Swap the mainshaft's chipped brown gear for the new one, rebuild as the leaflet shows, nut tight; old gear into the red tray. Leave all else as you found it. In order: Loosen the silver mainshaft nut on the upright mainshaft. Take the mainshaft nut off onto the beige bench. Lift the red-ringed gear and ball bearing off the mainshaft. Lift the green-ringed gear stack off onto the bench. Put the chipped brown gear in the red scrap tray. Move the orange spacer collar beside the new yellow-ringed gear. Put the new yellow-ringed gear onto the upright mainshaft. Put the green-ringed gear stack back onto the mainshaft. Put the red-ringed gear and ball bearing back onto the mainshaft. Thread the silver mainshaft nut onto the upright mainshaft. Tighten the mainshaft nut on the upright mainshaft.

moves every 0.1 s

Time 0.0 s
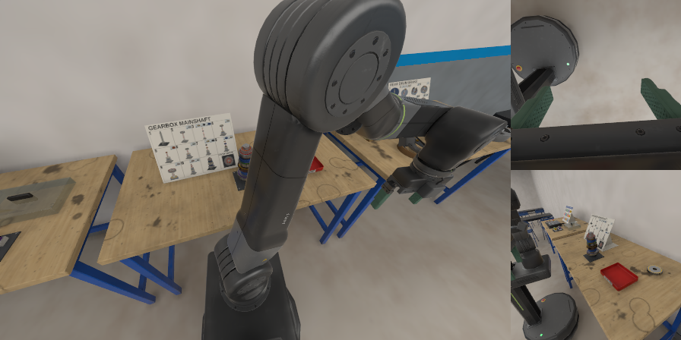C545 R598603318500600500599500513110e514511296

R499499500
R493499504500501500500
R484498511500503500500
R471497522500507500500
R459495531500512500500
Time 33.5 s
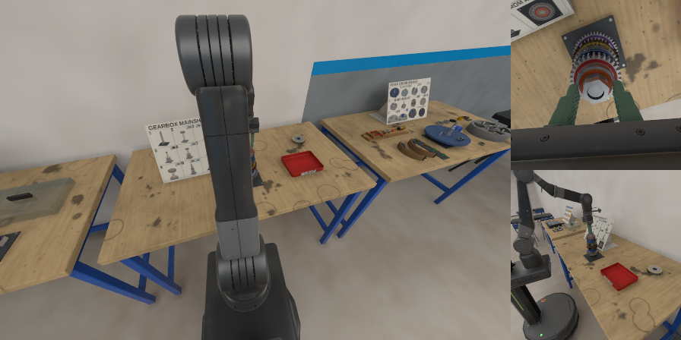C545 R490618406500600500600500493041e486516324

R500500499500552500500
R500499499500551500500
R500499499500551500500
R500499499500551500500
R500499499500552500500
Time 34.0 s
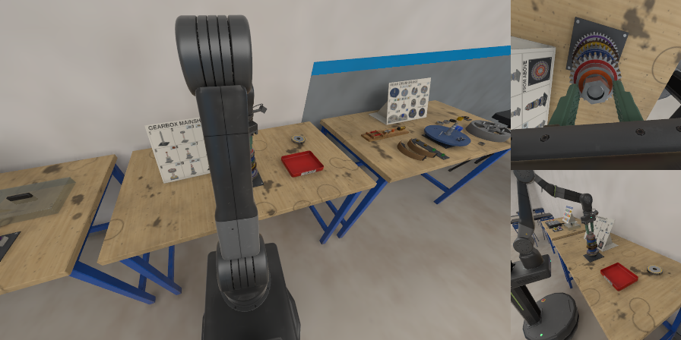C545 R490618406500600500553500415041e486516324

R500499499500544500500
R500500498500524500500
hold
hold
R501499499501500500460
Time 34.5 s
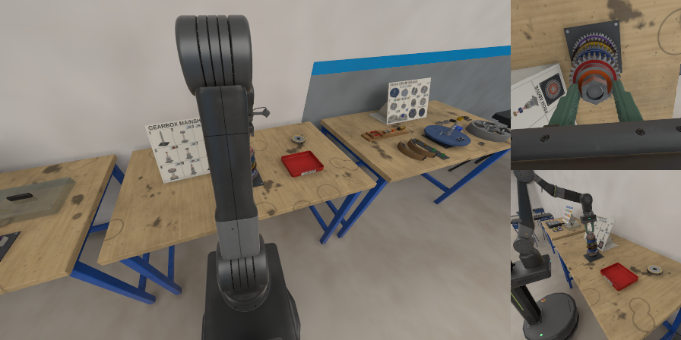C545 R490618406500600500524500403041e486516324

hold
R500499499
hold
hold
hold
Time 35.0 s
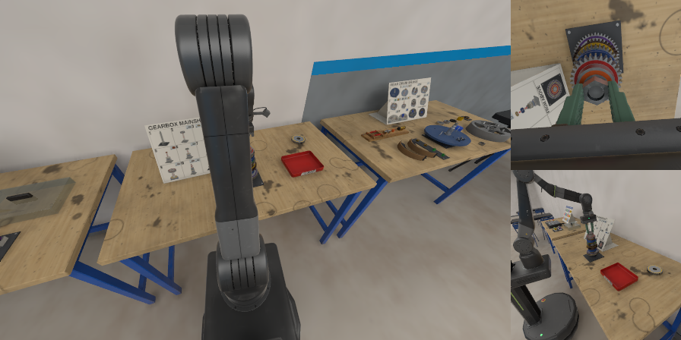C545 R490618406500600501524501403029e486516324

R500499498499491500500
R500499498499471500500
R500499498499453500500
R500498498499446500500
R500498498499445500500
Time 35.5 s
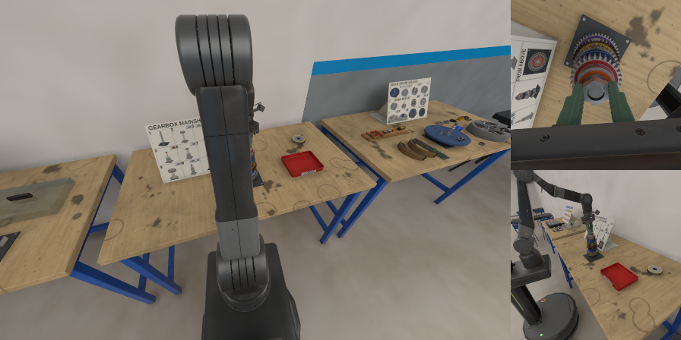C545 R490618406500600501579501439029e486516324

R500498498499444500500
R500498498499444500500
R500497498500444499500
R500497497500445499500
R501497497500445499500
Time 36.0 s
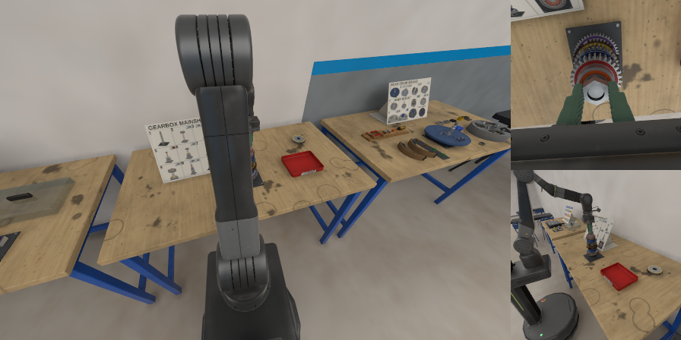C545 R490618406499600500594500535029e486516323

R501497497500444499500
R501496498500444499500
R501496498500445499500
R501496498500445499500
R501496498500444499500
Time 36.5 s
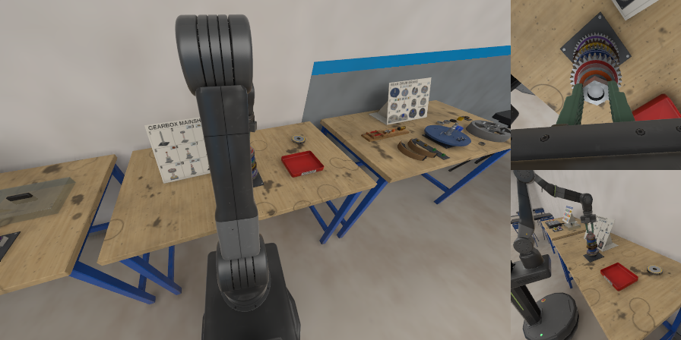C545 R490617406499600500520500598029e486516324

R501495498500444499500
R501495498500444500500
R501495498501444500500
R501495498501445500500
R501494498500445500500
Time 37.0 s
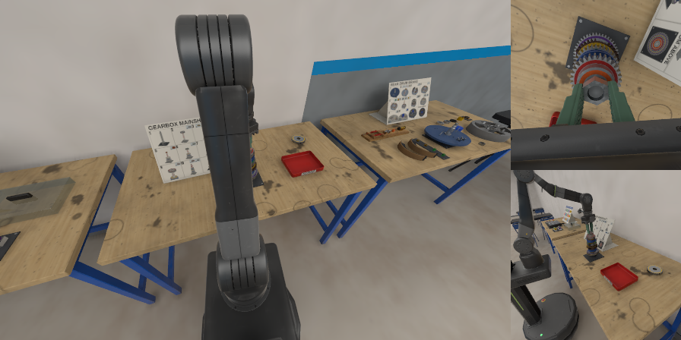C545 R490617406500600500427500568029e486516323

R501494499501451500500
R501494499501466500500
R501494499500479500500
R501494499500484500500
R501494499501487500500
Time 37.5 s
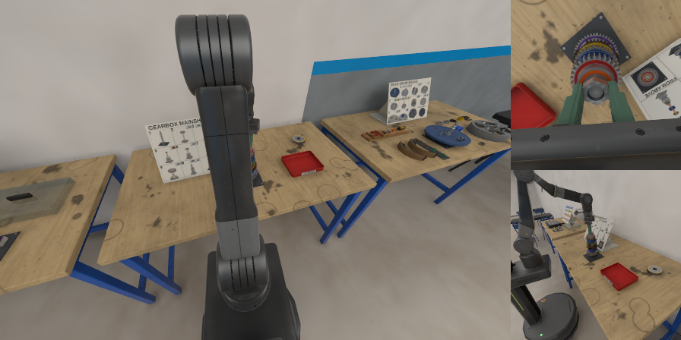C545 R490617406500600500403500524029e486516323

hold
hold
hold
hold
R500500499
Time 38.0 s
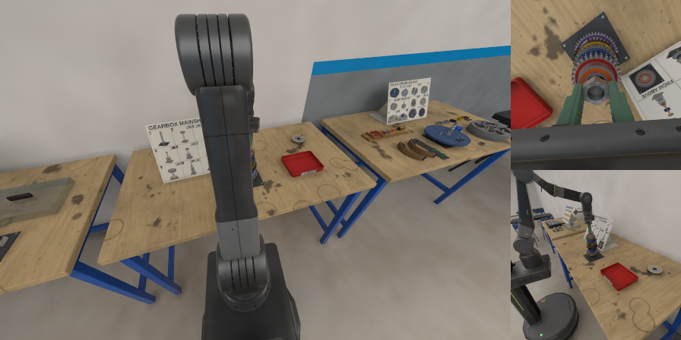C545 R491616406500600500402500521029e486515323

hold
R500493499
R500485499
R500482499
R501485498500502500500
R503490501500507500500
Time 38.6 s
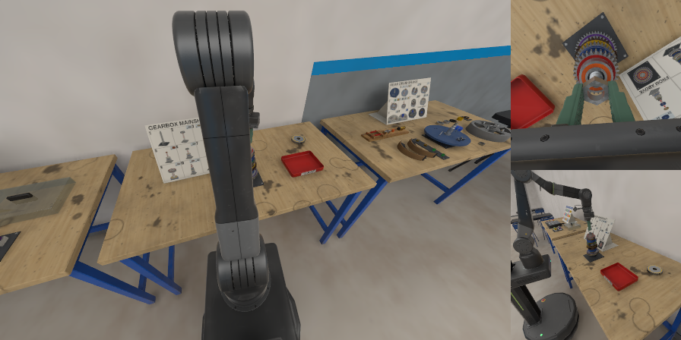C545 R491610406500600500402500522029e486515321

R507495503500512500500
R511500506500516500500
R515504508500518500500
R517508509500519500500
R519512510500519500500
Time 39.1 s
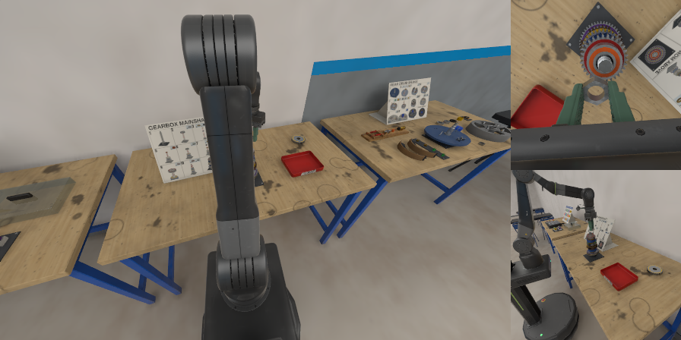C545 R497611410500600500413500549029e488516325

R519516511500519500500
R520519511500519500500
R520524510500519499500
R521528511501519499500
R521532511501519500500
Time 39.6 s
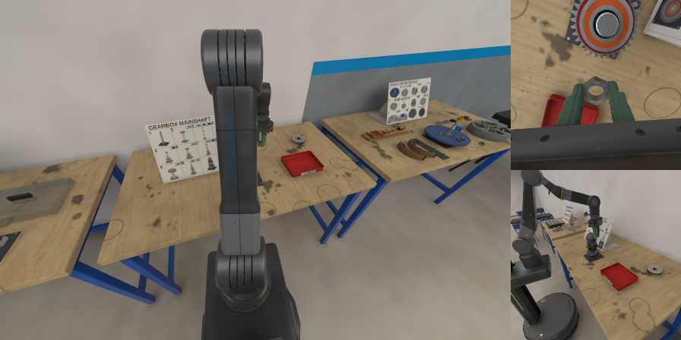C545 R508623416500600500435500576029e491521336

R520535511500519500500
R520539511500519500500
R520543511501519500500
R520545510501519500500
R518546510500519499500
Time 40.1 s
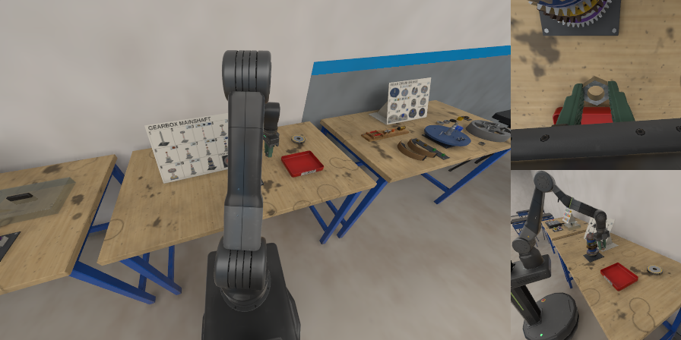C545 R518645422499600500466500594029e497531351

R517547509500519499500
R515546508500518500500
R512536506501516500500
R508525504501514500500
R503517501501509499500
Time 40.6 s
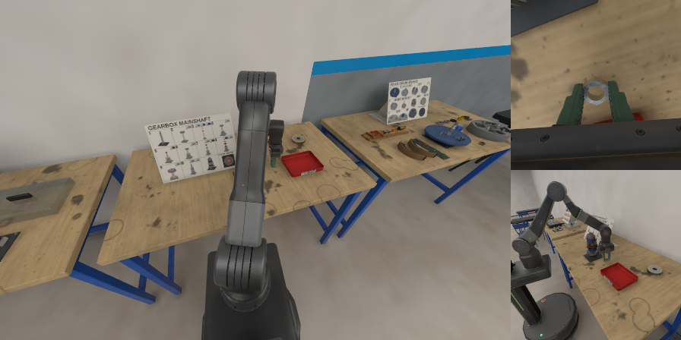C545 R526666426500600500497500600029e501543364

R500513499
R499509499
R500506499500500500517
R500503499
hold
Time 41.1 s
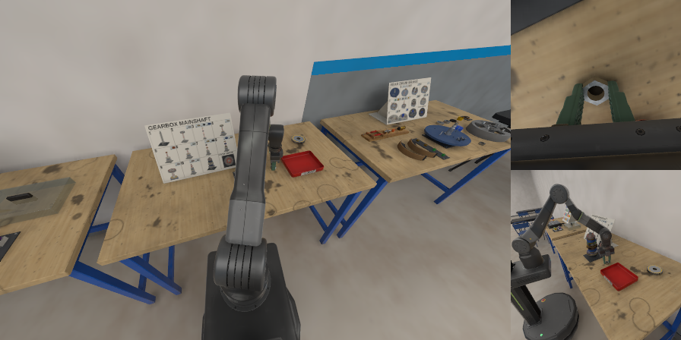C545 R526671426500600500500500600031e502546366

hold
hold
hold
R499491499
R499483499
R498477495500503500500
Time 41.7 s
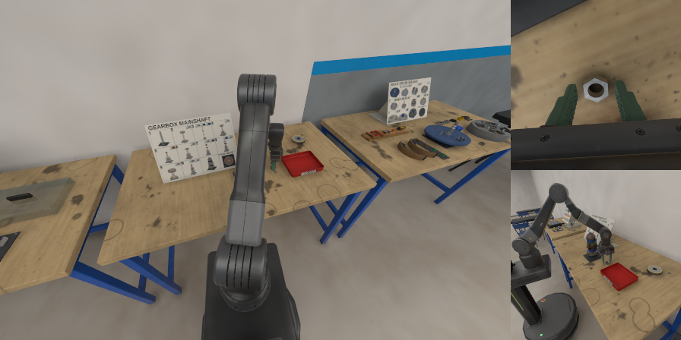C545 R526668426500600500500500600046e502544365

R497474488500507500500
R495465481500510500500
R492457474500511500509
R490452471500511500500
R488452471500511500520
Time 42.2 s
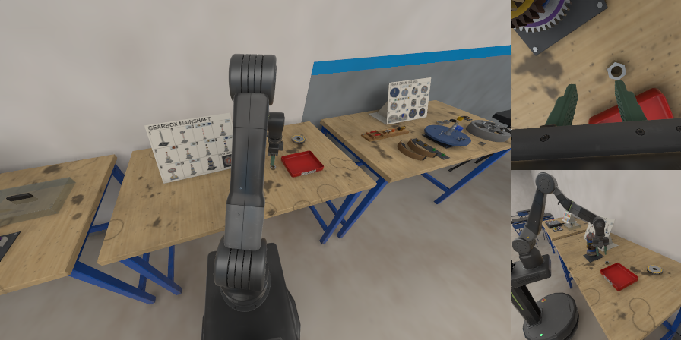C545 R523649416500600501517499599046e499530349

R484453473499512500500
R480455475499513501520
R474457478499514501500
R468460482499515500515
R460467489500517500500
